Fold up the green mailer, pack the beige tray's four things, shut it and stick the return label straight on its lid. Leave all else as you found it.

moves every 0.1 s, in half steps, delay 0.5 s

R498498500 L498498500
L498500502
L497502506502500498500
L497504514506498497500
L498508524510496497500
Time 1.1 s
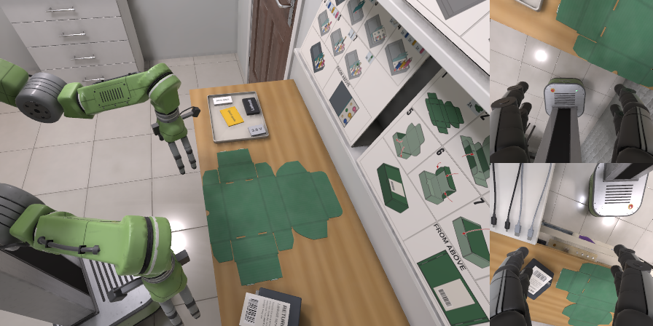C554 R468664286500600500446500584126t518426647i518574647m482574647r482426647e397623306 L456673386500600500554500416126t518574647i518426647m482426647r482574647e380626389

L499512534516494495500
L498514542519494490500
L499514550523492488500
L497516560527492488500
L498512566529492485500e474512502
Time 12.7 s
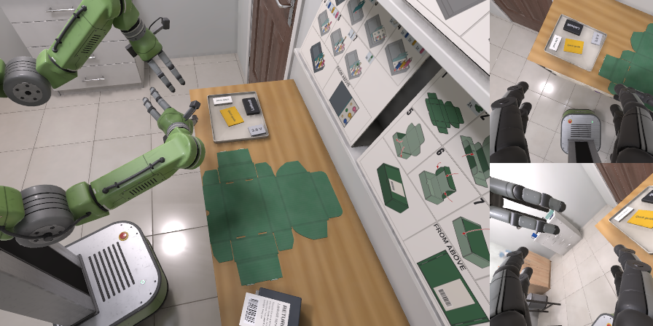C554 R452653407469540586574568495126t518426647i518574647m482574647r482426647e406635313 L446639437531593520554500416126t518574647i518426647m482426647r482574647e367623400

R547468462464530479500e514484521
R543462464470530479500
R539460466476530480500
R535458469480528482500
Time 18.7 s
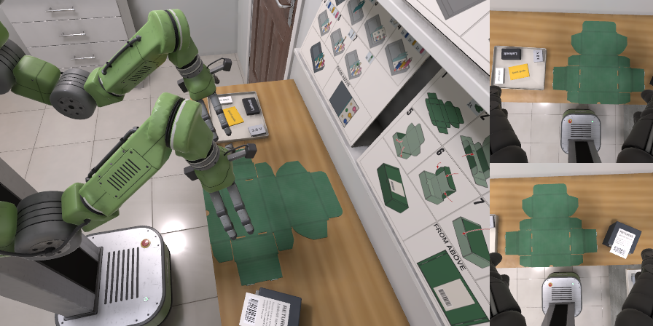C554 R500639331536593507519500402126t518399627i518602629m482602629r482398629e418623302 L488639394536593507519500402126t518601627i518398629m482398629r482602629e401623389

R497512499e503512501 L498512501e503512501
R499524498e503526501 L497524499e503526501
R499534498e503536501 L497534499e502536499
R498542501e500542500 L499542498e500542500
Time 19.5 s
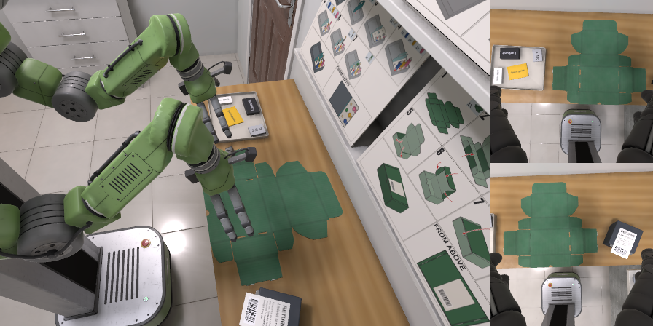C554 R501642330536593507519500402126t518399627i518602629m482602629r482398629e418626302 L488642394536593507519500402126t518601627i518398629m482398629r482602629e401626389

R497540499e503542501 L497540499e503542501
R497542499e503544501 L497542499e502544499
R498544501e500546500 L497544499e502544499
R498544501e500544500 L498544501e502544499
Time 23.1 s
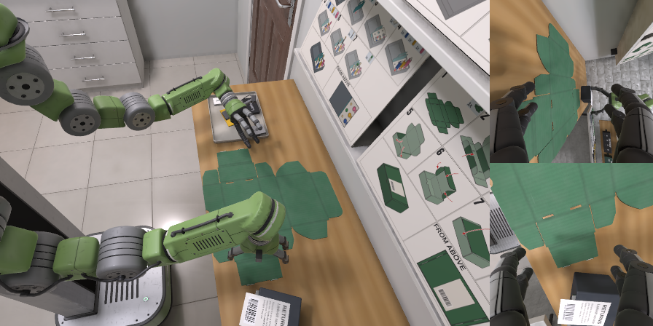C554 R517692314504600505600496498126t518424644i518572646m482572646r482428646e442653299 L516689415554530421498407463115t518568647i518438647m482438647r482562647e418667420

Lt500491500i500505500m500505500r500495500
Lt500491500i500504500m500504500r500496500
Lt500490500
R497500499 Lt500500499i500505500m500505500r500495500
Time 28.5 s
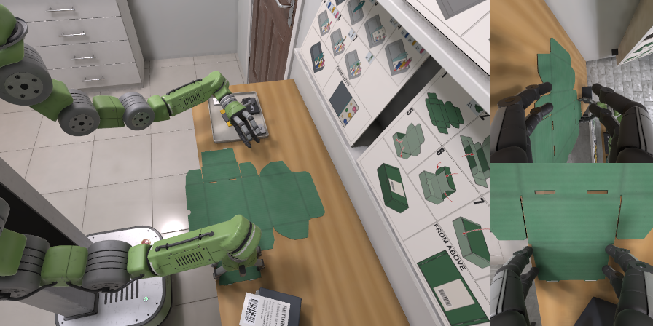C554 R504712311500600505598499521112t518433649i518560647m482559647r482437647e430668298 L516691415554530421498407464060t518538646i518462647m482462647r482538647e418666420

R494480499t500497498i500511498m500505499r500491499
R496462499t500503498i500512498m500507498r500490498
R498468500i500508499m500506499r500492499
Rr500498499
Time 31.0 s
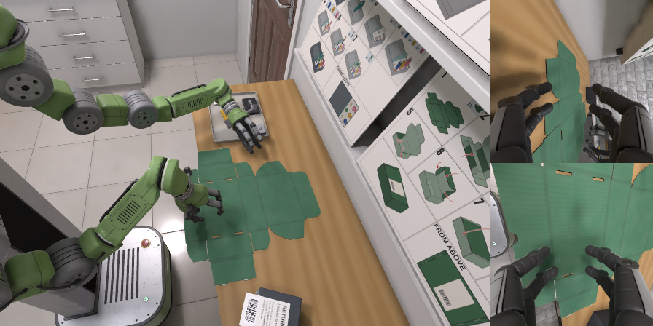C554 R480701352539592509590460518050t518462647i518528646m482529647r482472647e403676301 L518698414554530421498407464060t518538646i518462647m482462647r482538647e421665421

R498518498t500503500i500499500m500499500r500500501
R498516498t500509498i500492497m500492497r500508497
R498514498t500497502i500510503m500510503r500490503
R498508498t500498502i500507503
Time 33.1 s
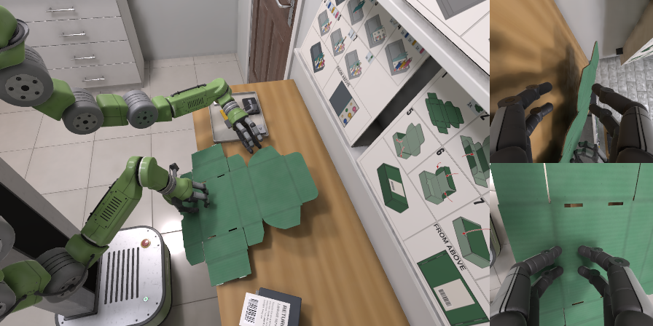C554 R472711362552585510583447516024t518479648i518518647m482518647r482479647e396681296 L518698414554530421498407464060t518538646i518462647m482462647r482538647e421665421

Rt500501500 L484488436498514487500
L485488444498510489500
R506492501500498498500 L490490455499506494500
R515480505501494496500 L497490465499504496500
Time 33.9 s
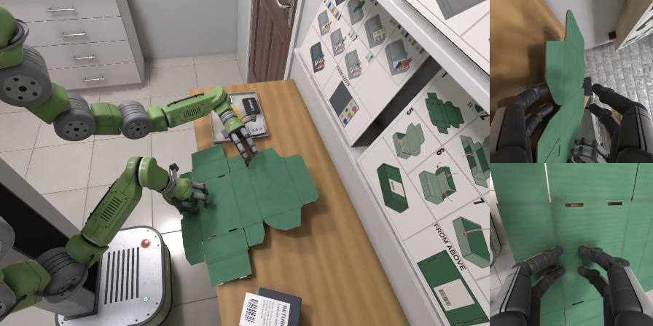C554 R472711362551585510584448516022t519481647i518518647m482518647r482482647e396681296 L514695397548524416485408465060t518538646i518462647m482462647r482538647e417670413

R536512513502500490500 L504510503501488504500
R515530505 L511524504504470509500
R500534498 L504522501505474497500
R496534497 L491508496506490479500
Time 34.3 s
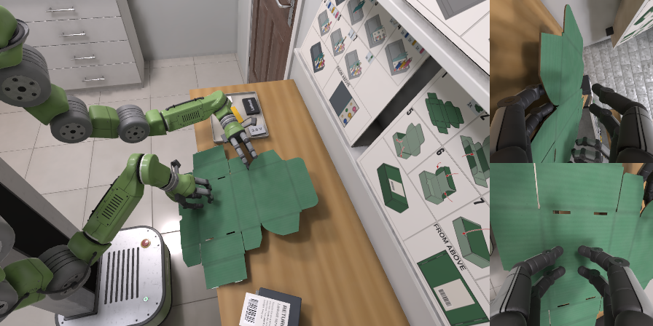C554 R475707364554583513581444519022t518481647i518518647m482518647r482482647e398681298 L514694392547523415482408465060t518538646i518462647m482462647r482538647e416671411

R498530498t500496501r500497501 L483504495506504469500
R500524498500500500500t500493502r500494502 L481504494507510465500
Rt500490503r500491503 L473498491510524459500i500504500m500503500
Rt500488504r500489504 L464488485518544451500m500503500
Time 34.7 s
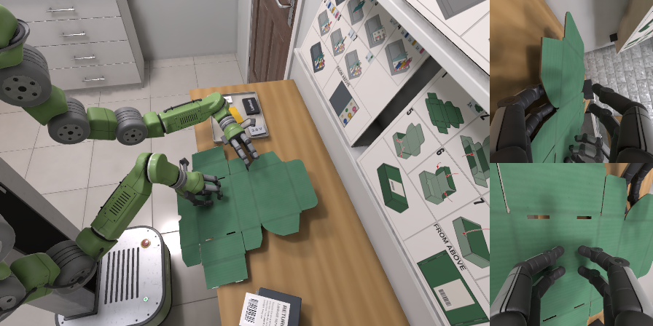C554 R483707367559579513577439518020t518482647i518518647m482518647r482482647e400681301 L515696393552525418487408464061t518538646i518462647m482462647r482538647e412674409

Rt500487505r500488505 L454486483528556442500i500508499m500503500
Rt500486505r500487505 L451486482534558439500i500509499
Rt500484506r500485506 L464488487527542454500i500510499
Rt501483506r500484506 L485496493512520480500i500510499
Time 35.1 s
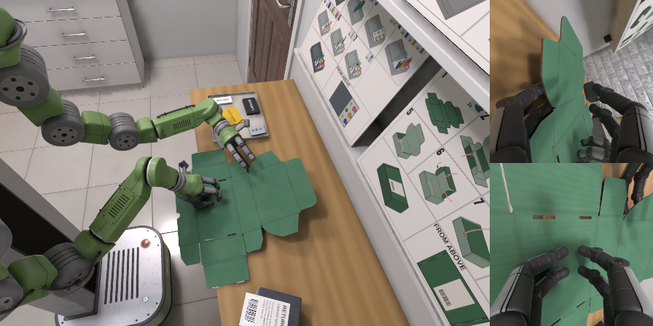C554 R482711367560579514577438518013t518489644i518518647m482518647r482489644e399682300 L513698393559518421471414458064t518538646i518458647m482460647r482538647e408677407

Rt501483506r500484506
Rt501483505r500483505 L500498498i500508500m500503500
Rt501482505
Rt501482504r500483504
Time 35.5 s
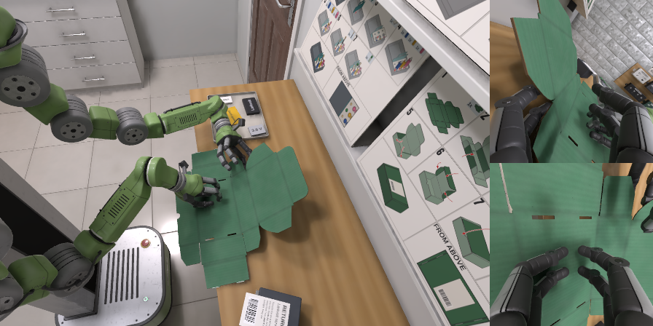C554 R482710367560579514577438518014t518488644i518518647m482518647r482488644e399682300 L503696390534516407426444463064t518538646i518458646m482461647r482538647e415674411

Rt501481504r500482504 Lm500502499
Rt501484504i500492500m500492500
Ri500489497m500488497 Li500504500
Ri500488497m500488497
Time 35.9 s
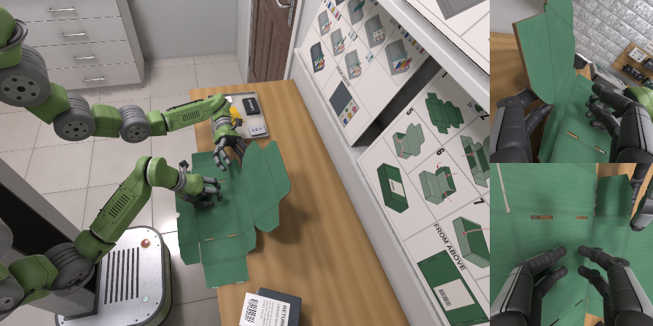C554 R483710367560578514576438517017t518485646i518518647m482518647r482486646e399682300 L501695389527518406418452467060t518538646i518462646m482462647r482538647e417673412

Ri500490497m500490497 Li500503500
hold
Rm500497499
Lm500502500
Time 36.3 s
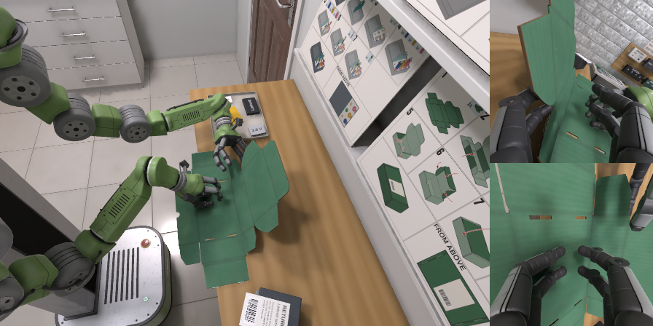C554 R483710367561578514576438517017t518484646i518517647m482517647r482484646e399682300 L501695389527518405418452467058t518538646i518464646m482462646r482538647e417672412

Li500502499
Lm500501500
hold
Li500502500m500501501
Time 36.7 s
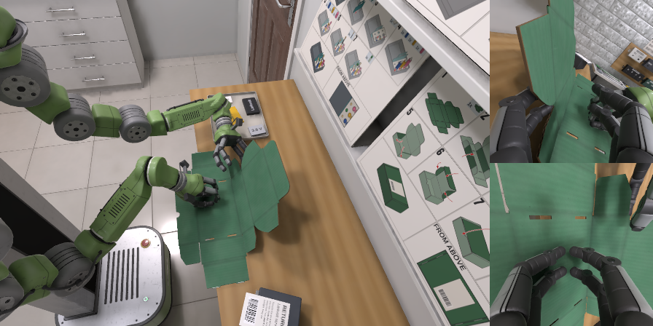C554 R483710367561578514576438517005t518484646i518505644m482505644r482484646e399682300 L501695389527518405418452467059t518538646i518463647m482462646r482538647e417672412

hold
hold
R500526498 L488498489507508483500m500502500
R504526499 L478498479517516465500
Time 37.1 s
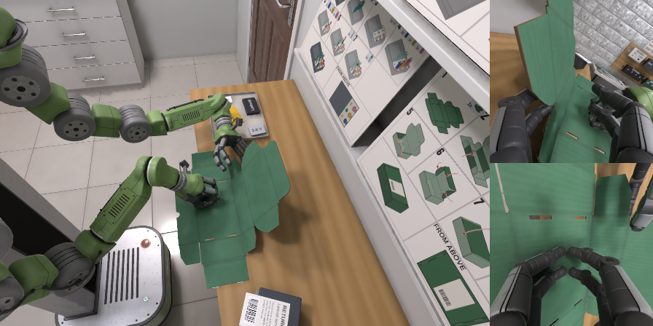C554 R483710367561578514576438517003t518484646i518503643m482503643r482484646e399682300 L501695389527518405418452467059t518538646i518463646m482462646r482538647e417672412

R508528500 L470500478525516454500
R512530500 L465506483528512449500
R510532500500500500500 L462512488530514449500i500504500m500502499
R507534497501500496500 L463516493530520453500
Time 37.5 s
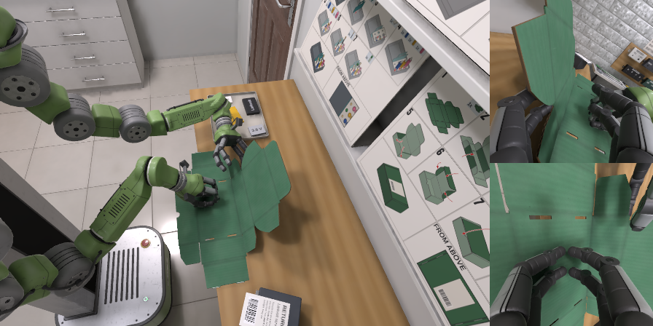C554 R483710367561578514576438517003t518484646i518503643m482503643r482484646e399682300 L501695389527519405418454468061t518538646i518462647m482461647r482538647e417672412

R505534497500500492500 L464518497533524458500
R503534496500500488500 L464522499534526462500i500504500
R503534496503502486500 L467522502536540472500
R505534497502500488500 L474520507536552485500i500504500
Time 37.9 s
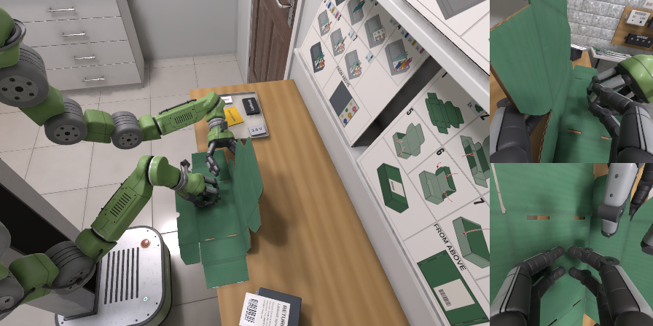C554 R484709367560579515576438518005t519482646i518503643m482503643r482482646e400682301 L493696385525528407405492471061t518538646i518461647m482462647r482538647e411676408

R505534497502500490500 L489514512528548493500m500503500
R505534497502500492500 L500512510521538498500
L502510509518534500500
R505534497501498494500 L498508508518532502500m500503500
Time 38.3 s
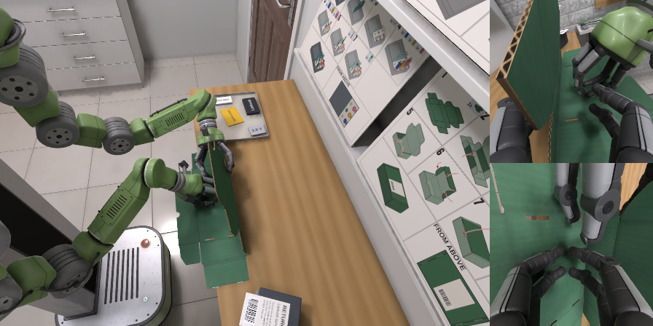C554 R483709367565574515572433517005t519482646i518503643m482503643r482483646e398683299 L484700384520543412404527492060t518538646i518462647m482461646r482538647e404680405

L495510505516530501500i500503500m500503500
R507534497501500494500 L495512503515526497500
R507534497502500492500 L496512501515520495500i500508500
R507532497m500505501 L496512499511514496500i500510500m500505500
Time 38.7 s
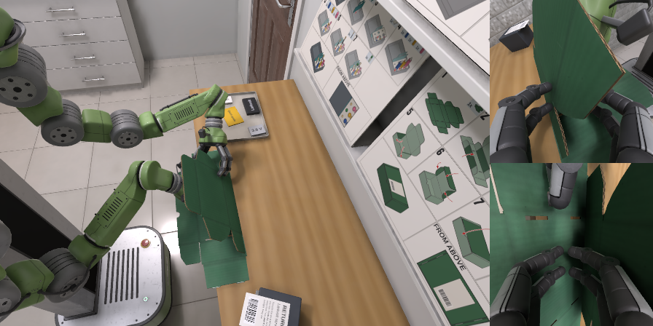C554 R483709367569570516569429515006t519481647i518503643m482503643r482482647e397684297 L481702386496559420410532529060t518538646i518463647m482462646r482538647e413673406

Ri500503500m500508502 L496512497506508499500i500513500m500506500
Ri500505500m500510502 L499512496502502502500i500515500e499494496
R511530498i500506501e497506495 L499510494495492505500i500516500e490494500
R511530498500498500500i500507501m500510502e498508498 L500506490484472507500i500517499e469506502
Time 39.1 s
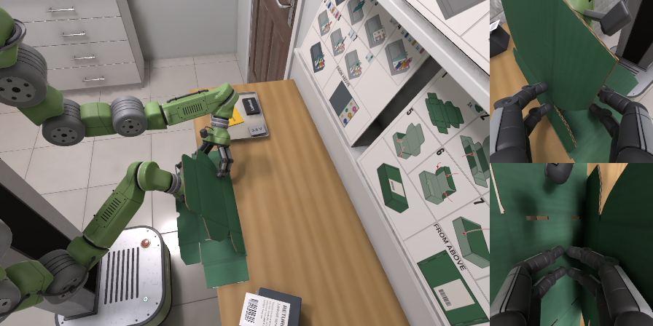C554 R483709367571568516567427515004t519482647i518501643m482500642r482484647e396684296 L480703388482568429418530549066t518538646i518456646m482460647r482538647e420658406

R509530498500498502500e500508500 L503502486476454508500i500517499m500505499e449524500
R509528498499498504500i500497500m500498500e500504500 L507498487472446507500i500516499e438536494
R509528498499500506500i500494500m500493499 L515494487467444512500e442536493
R509526498498500508500i500495500m500493500 L531484490459442523500i500509499e464528499
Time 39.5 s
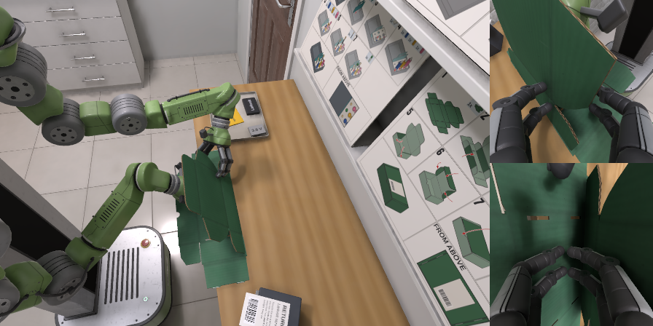C554 R483709367572568516566426515004t519482646i518502642m482502642r482485647e395684295 L480703388481569430420530552067t518538646i518456646m482461647r482538647e420656406

R509522498496500509500m500494499 L550478496452444537500i500504499m500500501e491518506
R507520497496500507500m500499500 L561478502450454555500i500499500m500497500e525500519
R505512497m500501500 L566480509452464568500i500497500e551482528
R503498496500500502500 L562486514458474569500i500495501m500497500e563474533
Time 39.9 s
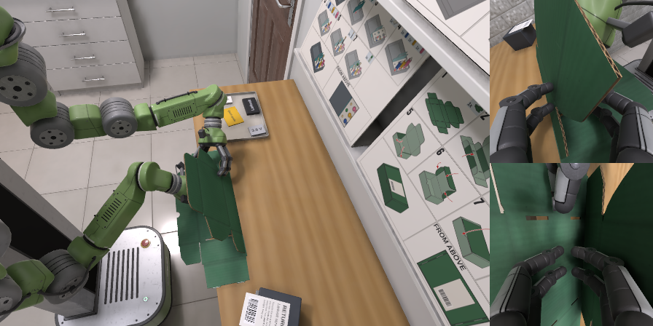C554 R483709367570570517568428515009t519482647i518506643m482506644r482484647e396684296 L481702385504555417406532516055t518538646i518467646m482464646r482538647e411660406

R501478494500492500500m500502500e500498500 L551488518466482559500i500494501e557486532
R494454487501474496500r500491502e488500479 L536482525477488542500i500493501
R489444484502466492500r500496501 L516474534489492526500
R490464490501478494500 L497474546496496511500
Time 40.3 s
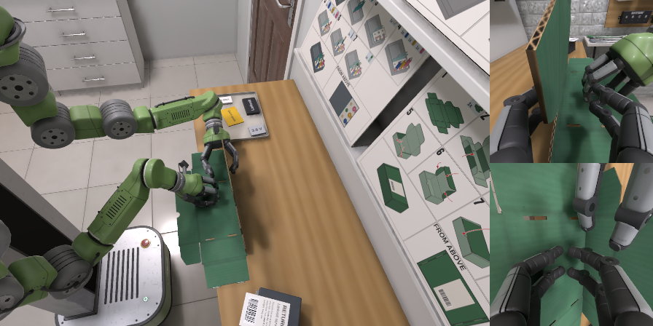C554 R484709368565574516572433517006t519480647i518502643m482500643r482481647e398683299 L492697384522530407403497476051t518538646i518472646m482464646r482538647e410663407

Rr500499500 L489484555505502497500i500498500
R500500500 L490498549517512477500
L490506539525520464500
L489508535528526459500
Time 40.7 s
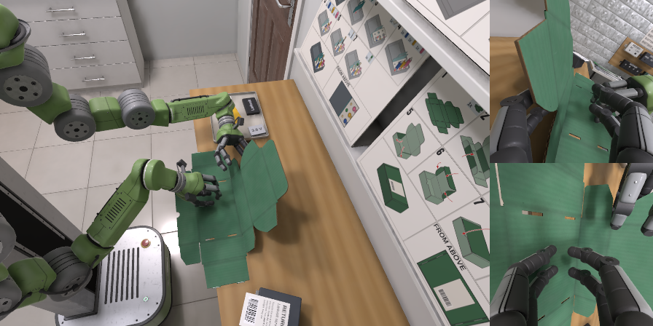C554 R485704367564574521570433523017t519470650i518502643m482502643r482469650e397683297 L502694388523519404414457471057t518538646i518466647m482462646r482538647e422658414

L487508534529528457500
L487506534527530458500
L488508532524532460500
L490508533524534460500
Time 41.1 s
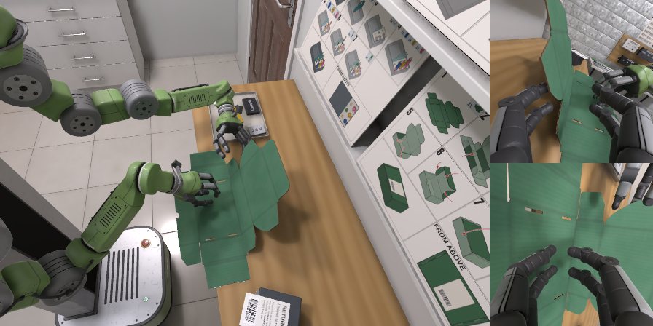C554 R483699366563572528566431529017t519469650i518502643m482502643r482468650e396682295 L500691399521521405413460472060t518538646i518462647m482462646r482538647e425654420

L490506529519530467500
L495502515511516484500
L496500501
hold
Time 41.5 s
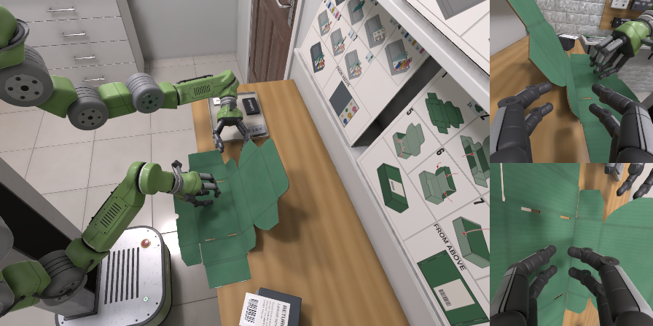C554 R483699366563572528566431529017t519469650i518502643m482502643r482468650e396682295 L498693408509537408401498489061t518538646i518462647m482462646r482538647e428651424

L497498495500500500500
L498498498
hold
R500500498
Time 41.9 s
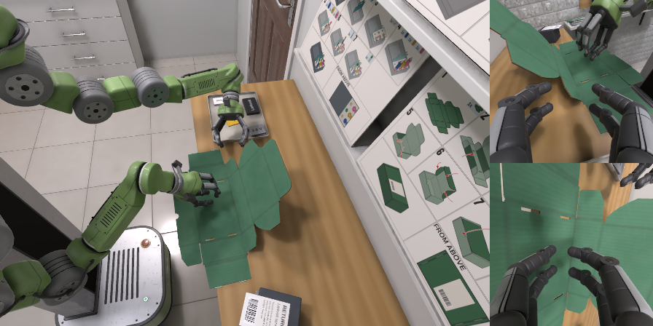C554 R484699366563572528566431529017t519469650i518502643m482502643r482468650e396682295 L496695413502546411402517507061t518538646i518462647m482462646r482538647e432648428

hold
hold
R498500498
B493500500
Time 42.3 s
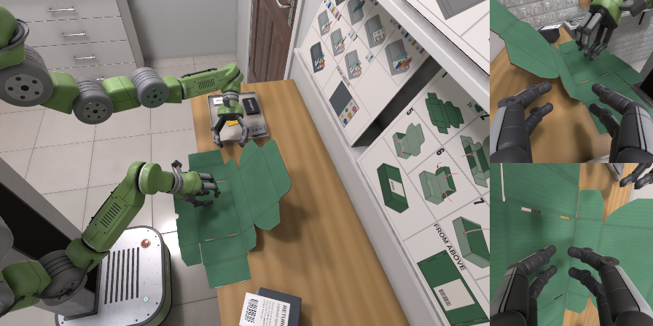C554 R483699366563572528566431529017t519469650i518502643m482502643r482468650e396682295 L496695413502546411402517507061t518538646i518462647m482462646r482538647e432648427

B479499501
B464498501
B453497501
B449496501
B451497501
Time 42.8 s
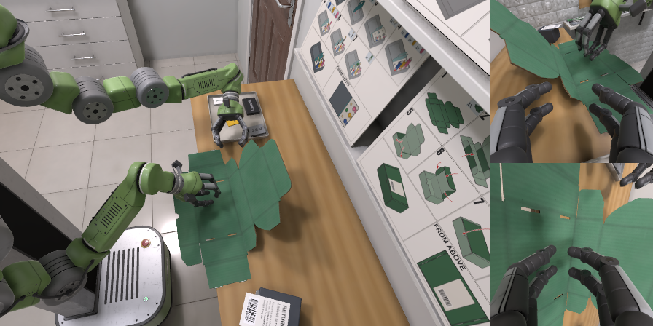C554 R484700366563572528566431529017t519469650i518502643m482502643r482468650e396682295 L496695413502546411402517507061t518538646i518462647m482462646r482538647e432648427

B462498501
B478499501
hold
hold
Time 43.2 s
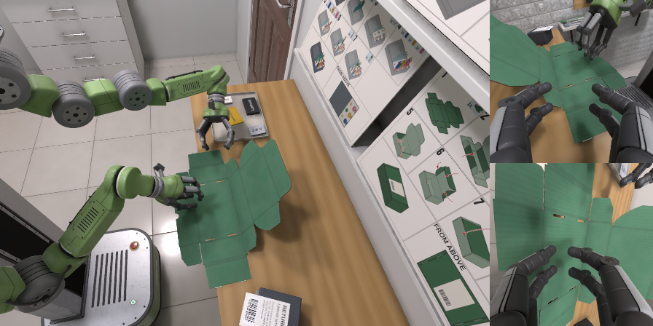C554 R467699362563572528566431529017t519469650i518502643m482502643r482468650e382682291 L480695409502546411402517507061t518538646i518462647m482462646r482538647e418648424

hold
hold
hold
hold
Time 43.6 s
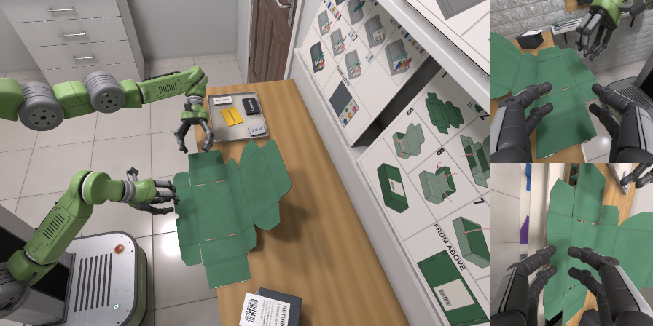C554 R453699358564572528565430529018t519469650i518502643m482502643r482468650e367683288 L465694406503546411402518506061t518538646i518462647m482462646r482538647e403648420

hold
hold
hold
hold
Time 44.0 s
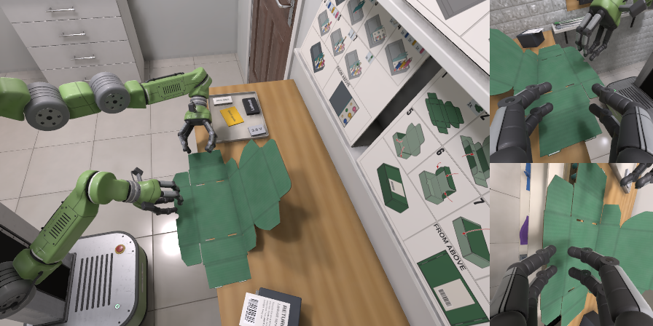C554 R455700359563572528566431530018t519469650i518502643m482502643r482468650e367683288 L467695406502546411402517506061t518538646i518462647m482462646r482538647e403648420

hold
hold
hold
hold
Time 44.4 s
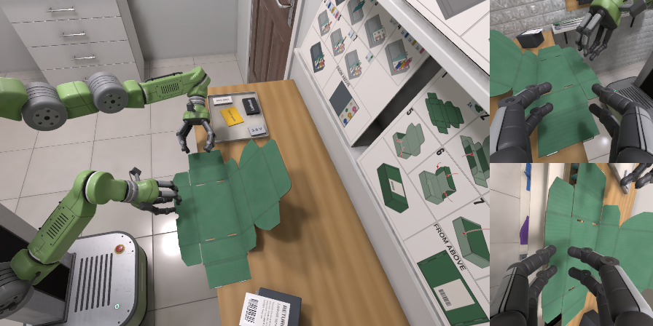C554 R454700359563572528566431530018t519469650i518502643m482502643r482468650e367682288 L466695406502546411402517506061t518538646i518462647m482462646r482538647e403648420

hold
R496506479500496500500t499509497i500519504m500519504r500511497 L511500478510508482500t500496500i500505500m500504500r500496500
R493514456500492500500t499508497i500521504m500521504r500510497 L521500455520514461500t500490500i500510500m500510500r500490500
R491522435502490498500i500518503m500518503r500508497 L526500442526520452500t500488500i500512500m500512500r500488500
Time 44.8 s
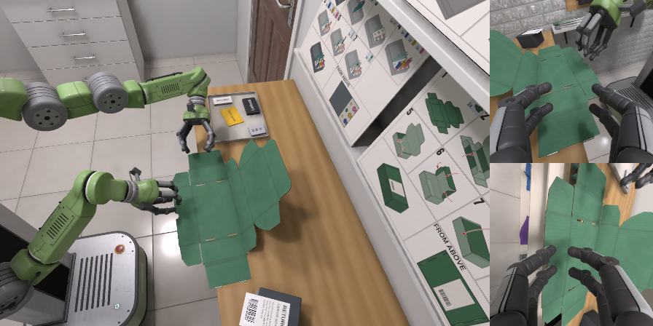C554 R454700359563572528566431530018t519469650i518502643m482502643r482468650e367682288 L467695406502546411402517506061t518538646i518462647m482462646r482538647e403648420

R491528425502488498500 L527500438526522450500t500489500i500512500m500512500r500488500
R492536429500488498500 L528502440526524450500t500489500i500512500m500512500r500488500
R495544442500488498500 L530504443528526453500t500497500i500506499m500505499r500495499
R503546474500490498500 L530504443530530455500t500488496i500518493m500518494r500482494
R509542504500492498500 L530504443531530457500t500497500i500503500m500503500r500497500
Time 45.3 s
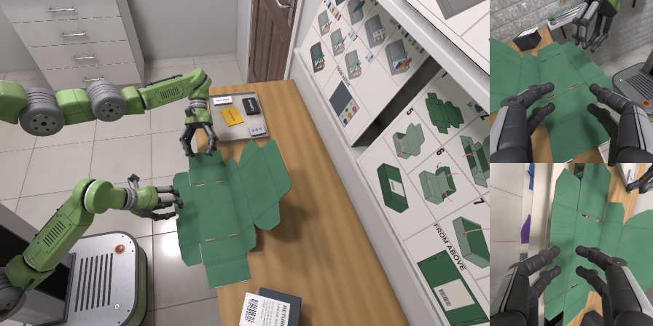C554 R454702353562572531565431532026t518477647i518518647m482518646r482476648e364683284 L470696401505554416407533516049t518532646i518468647m482468647r482532647e401652416

R518524514 L530508443531532459500t500493498i500510497m500509497r500491497
R525506509 L530510443532532462500t500487495i500519492m500518492r500481492
R525496507 L532514443529528467500t500500501i500500501m500500501r500500501
R522498504 L532522443524524474500t500505503i500491504m500491504r500509504
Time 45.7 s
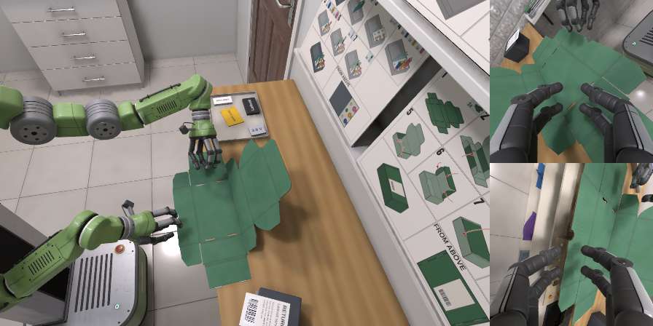C554 R452709340560571536561430537030t518477647i518523647m482523647r482477647e352683277 L476697390511566425426556538027t518521646i518479647m482479646r482521647e399661405

R512498502 L531526449513514486500
R504498501 L529528459
L515532477
L504536493
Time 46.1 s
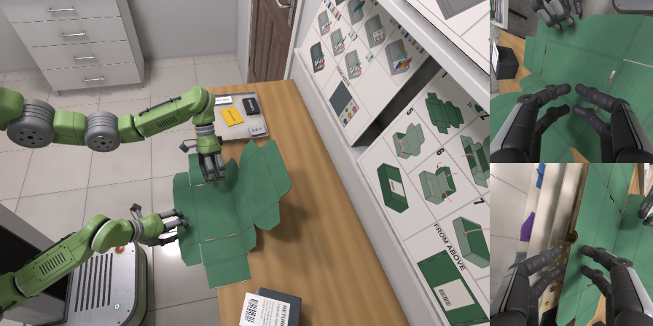C554 R456715342559571539560430539030t518477647i518523647m482523647r482477647e354684279 L483699378516578439457561567005t518513644i518491643m482491642r482509643e400665396

L498538500i500499500
R498496500 L498534502
R498486500 L494530499500500500500t500504501
R502476500 Lt500507503r500506503
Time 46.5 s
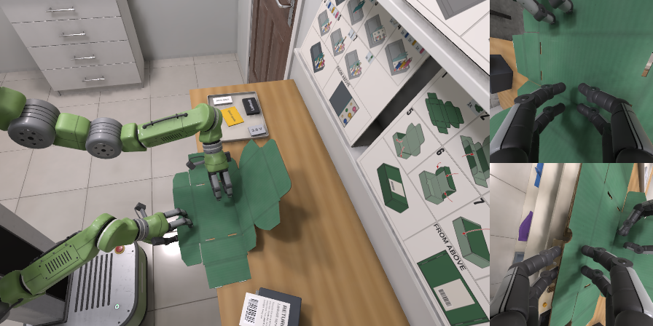C554 R460715343559571539560430539030t518477647i518523647m482523647r482477647e357685281 L491706366518582446473557577018t518517646i518483646m482482646r482517646e403665390

R504468501500508500500 Lt500510504r500509503
R508462500500518500500 Lt500511504r500510504
R516452503500528500500 Lt500513505r500512504
R527446506500534500500 Lt500515505r500513504
